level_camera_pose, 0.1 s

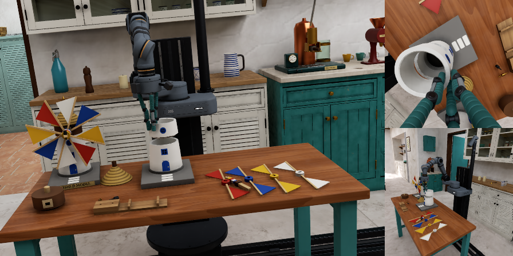R -187 377 1585, 0 100 0, 31 0 -95, 16. Base. Camera 583, -2 24 97, 100 9 0
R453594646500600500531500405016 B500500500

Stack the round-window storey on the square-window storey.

R452595646500600500531500405009
